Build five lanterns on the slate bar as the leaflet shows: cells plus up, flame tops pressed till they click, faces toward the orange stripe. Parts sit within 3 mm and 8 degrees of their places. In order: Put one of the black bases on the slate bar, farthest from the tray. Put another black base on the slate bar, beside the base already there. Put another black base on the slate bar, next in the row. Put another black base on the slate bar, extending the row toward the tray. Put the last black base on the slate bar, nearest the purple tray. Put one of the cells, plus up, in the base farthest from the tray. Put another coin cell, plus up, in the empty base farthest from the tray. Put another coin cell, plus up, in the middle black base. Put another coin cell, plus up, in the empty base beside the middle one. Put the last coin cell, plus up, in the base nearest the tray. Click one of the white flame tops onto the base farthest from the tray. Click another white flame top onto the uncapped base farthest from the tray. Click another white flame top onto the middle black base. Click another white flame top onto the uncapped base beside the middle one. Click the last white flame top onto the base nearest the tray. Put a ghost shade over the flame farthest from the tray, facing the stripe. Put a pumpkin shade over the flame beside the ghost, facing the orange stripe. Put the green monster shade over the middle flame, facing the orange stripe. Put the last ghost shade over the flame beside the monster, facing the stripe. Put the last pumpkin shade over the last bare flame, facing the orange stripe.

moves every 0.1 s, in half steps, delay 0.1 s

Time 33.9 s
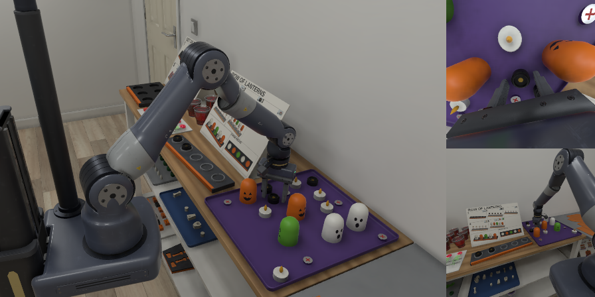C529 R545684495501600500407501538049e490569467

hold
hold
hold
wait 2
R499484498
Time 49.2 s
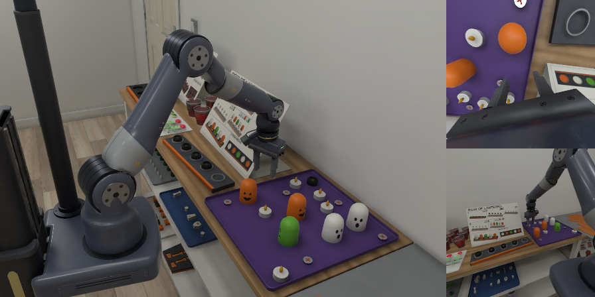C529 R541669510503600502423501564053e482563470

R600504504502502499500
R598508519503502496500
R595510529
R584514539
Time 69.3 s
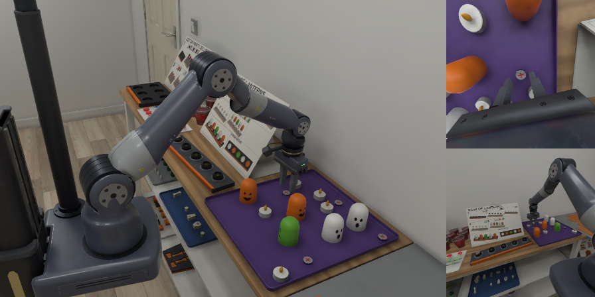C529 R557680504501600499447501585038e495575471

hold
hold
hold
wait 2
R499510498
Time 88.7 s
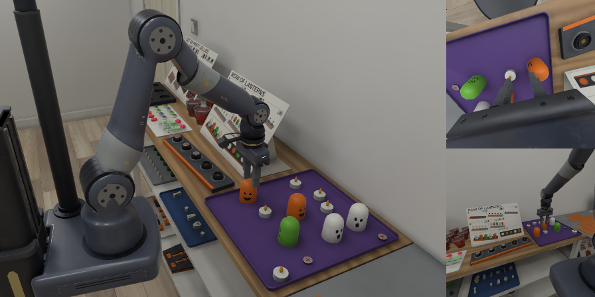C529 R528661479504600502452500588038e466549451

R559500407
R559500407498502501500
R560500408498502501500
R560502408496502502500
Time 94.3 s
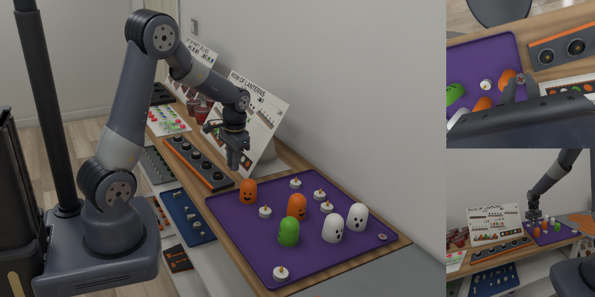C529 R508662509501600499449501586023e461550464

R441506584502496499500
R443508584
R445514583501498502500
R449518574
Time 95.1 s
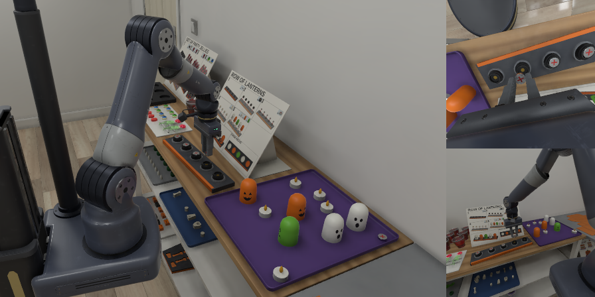C529 R489668537501600500447501585023e457556480

R497512504
R499508498
R498504496
hold
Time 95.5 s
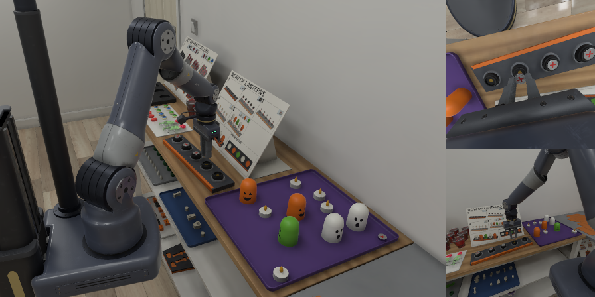C529 R489670538501600500447500585023e457557482

hold
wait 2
R504510498
R505520497
R504526498
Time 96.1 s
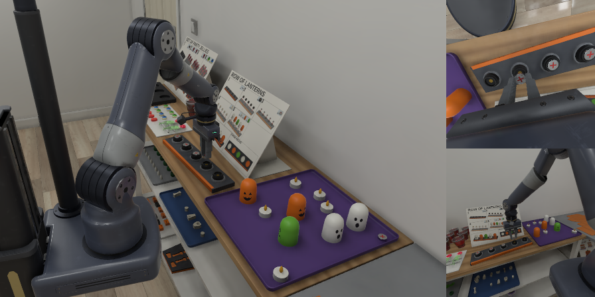C529 R489671538501600500447500585023e458558482

R501524497
R499520498
R499514498
hold
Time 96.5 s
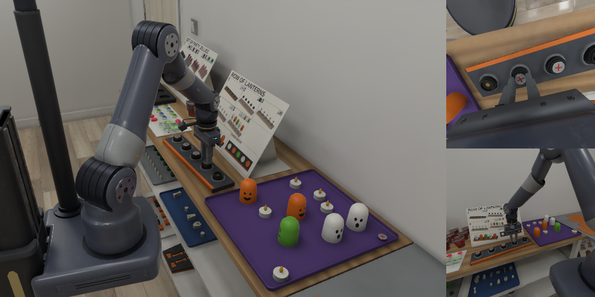C529 R489677538501600500447501585023e460560485

hold
hold
R499498498500500500510
hold
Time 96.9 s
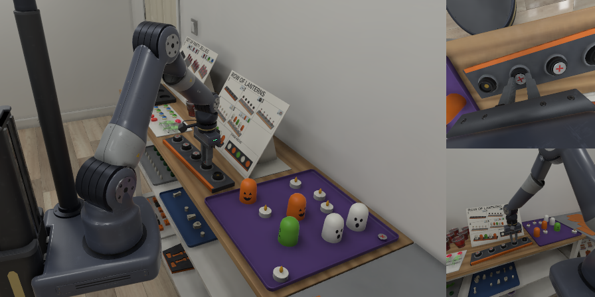C529 R489678538501600500447501585024e460560485

hold
hold
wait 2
R503482496
R508464494
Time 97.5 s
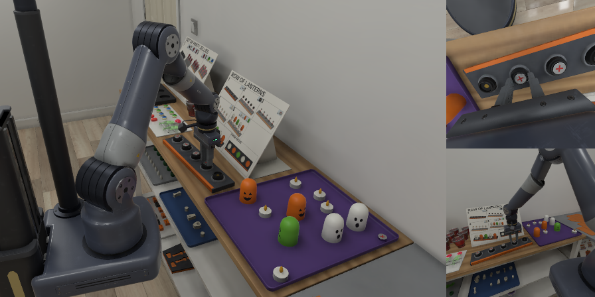C529 R489677538501600500447501585033e460560485

R532450478
R554448460502502499500
R574456446501504497500
R581466438502504495500
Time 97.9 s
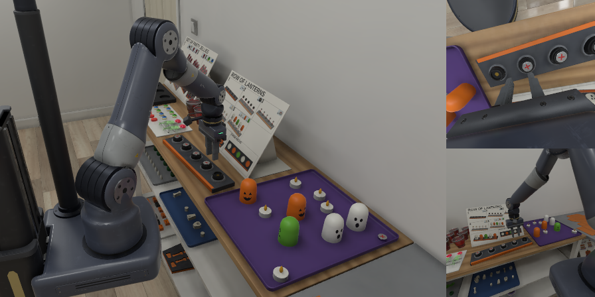C529 R498667532501600501448500585033e461556476

R586476434502506495500
R585482432504506494467
R588486430504506494500
R586488429503506492500
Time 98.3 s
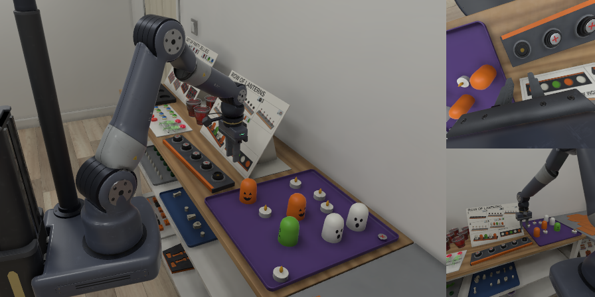C529 R516662518505600503452500588027e466554468

R586490429503508492500
R583492428503508492500
R583494428503506492500
R586496429503506492500
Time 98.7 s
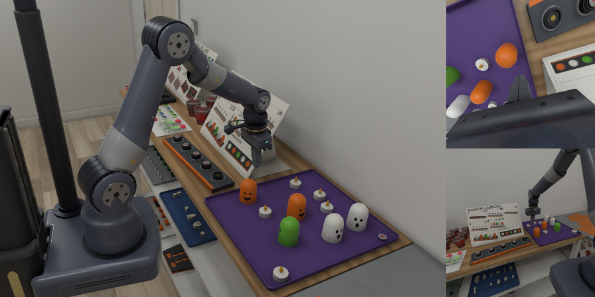C529 R532661505510599505456500590000e471554463

R584498430503508492500
R586498431503508492500
R586498431503506492500
R587498433501506493500
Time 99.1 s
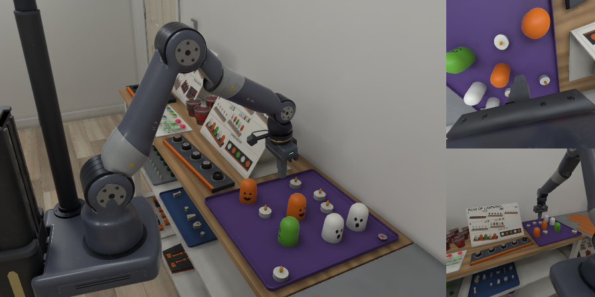C529 R554660487516599506461500592000e481557456

R588500435501508493500
R592502437503508492500
R594504441503506492500
R593504444502506490500
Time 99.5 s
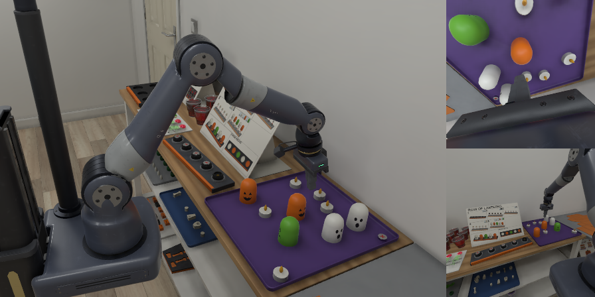C529 R571660475520598507465500594000e489562452

R594506447502508490500
R596510451503508492500
R599514456503506492500
R599518461501506493500
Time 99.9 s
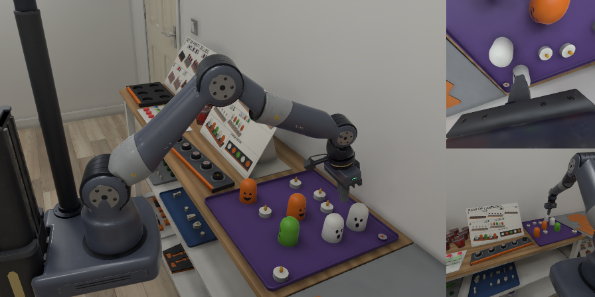C529 R595662462526596508471500596000e504576446

R597524466501504493500
R589532472
R568536480501502497500
R544536490
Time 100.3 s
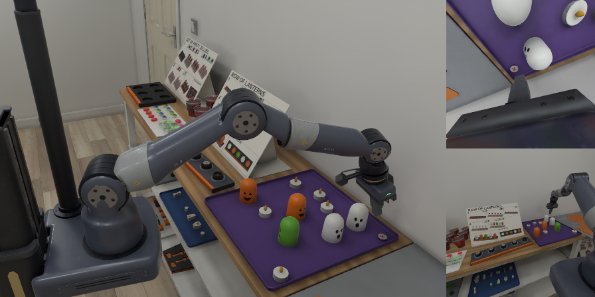C529 R613667456530595507473501596000e514592444

R522530496
R508524498
R500514500
R498508501
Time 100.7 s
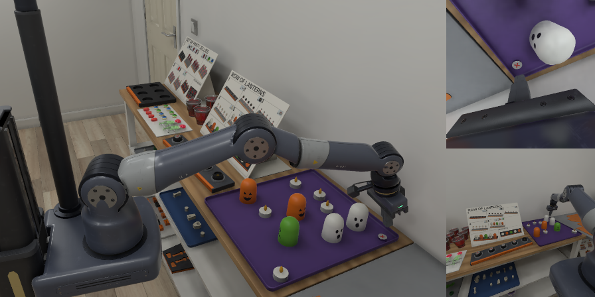C529 R620675454530595507474501597000e519604443

hold
R497500499
hold
hold
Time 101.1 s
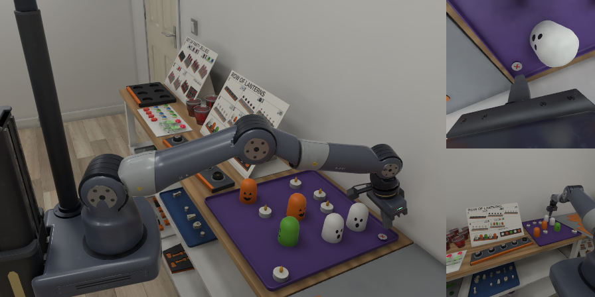C529 R620676454530595507474501597000e519604444

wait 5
R498506501
R498514501
R498520501
R500520500
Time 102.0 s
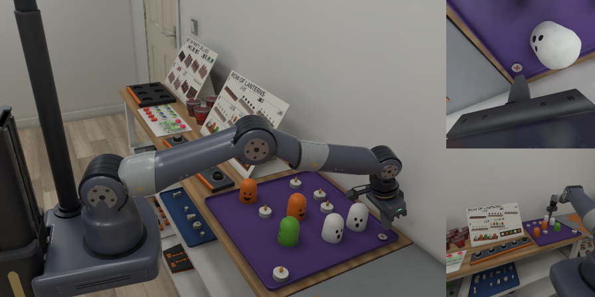C529 R620677455530595507474501597000e520605444

R500518500
R497518499
R497516499
R499510498
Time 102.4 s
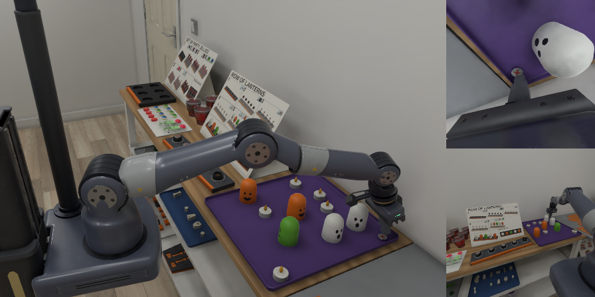C529 R620682455530595507474501597000e520608444

R500504500
R499502503
R499502507
R500502509
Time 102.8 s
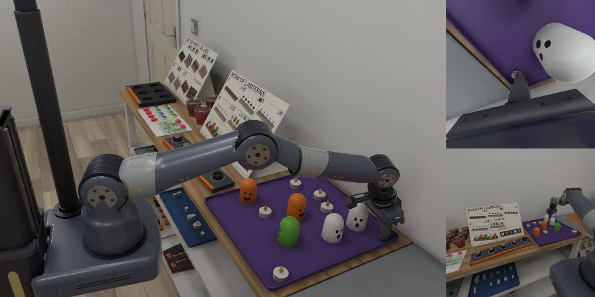C529 R620683455530595507474501597000e521608444

R501502511
R501502511
R499502512
R498502510
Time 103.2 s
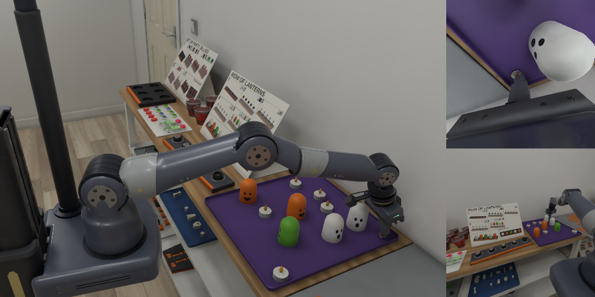C529 R621683457530595507474501597000e521610445

hold
R499500503
R499496503
R499490503
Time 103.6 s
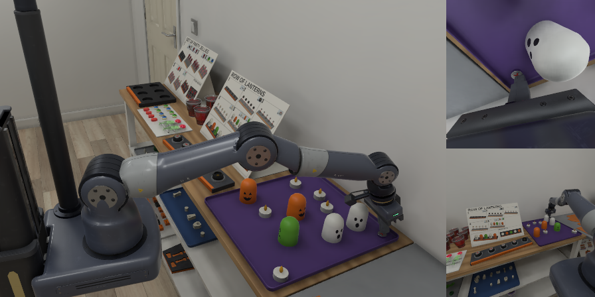C529 R621683458530595507474501597000e521610445

R498482501
R497478499
R497484499
hold
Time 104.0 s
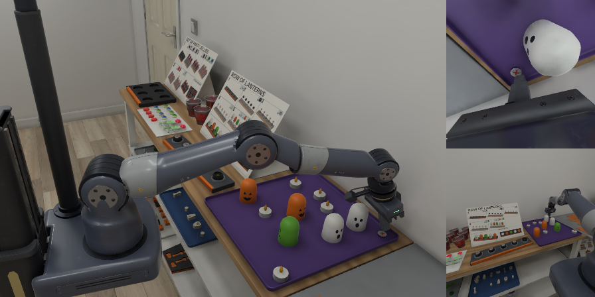C529 R621681458530595507474501597000e520609446

hold
hold
R496496497501498497531
R495496494
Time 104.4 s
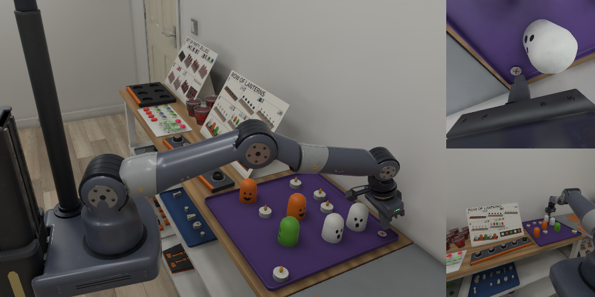C529 R621680458530595508474501596000e520609446

R494496492501498497500
R495500494501498497500
R496498495
R496500495
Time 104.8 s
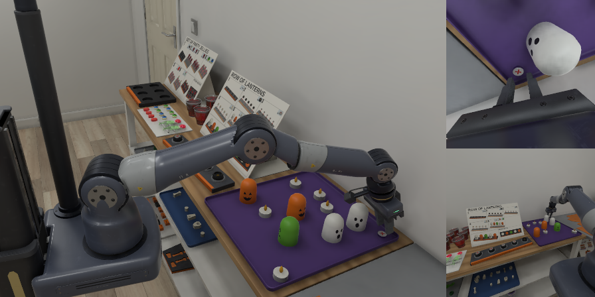C529 R620680457532594509472501596031e519605445

R498500496
hold
hold
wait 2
R497510499
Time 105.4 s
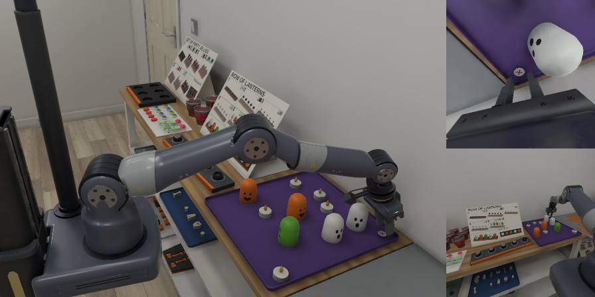C529 R620680457532594509472501596031e519605444

R500520500
R500520500
R500512500
R497506499
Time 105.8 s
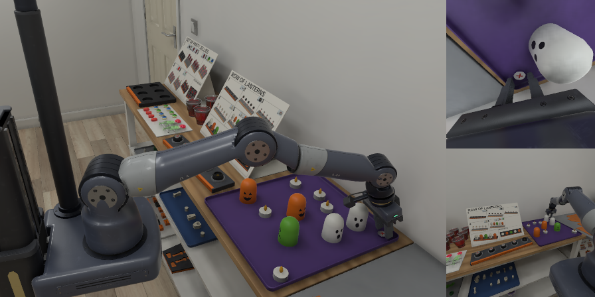C529 R620683457532594509472501596031e520607444

hold
hold
R497498499499500498486
hold
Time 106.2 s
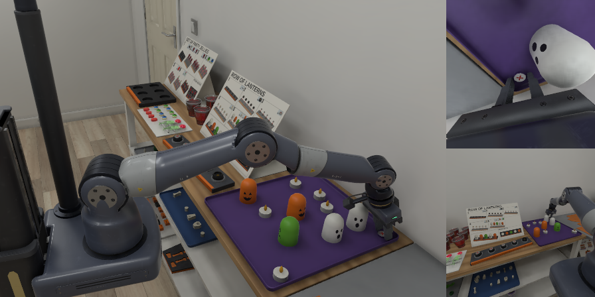C529 R620684457532594509472501596031e520607444

hold
hold
hold
hold
R500480500
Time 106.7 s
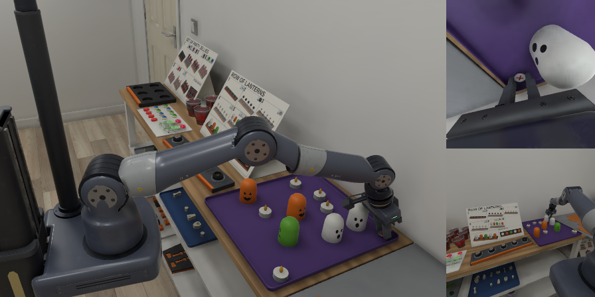C529 R620684457533594508472501596023e520606445

R497460499
R489434501
R475418503502498499500
R450416507
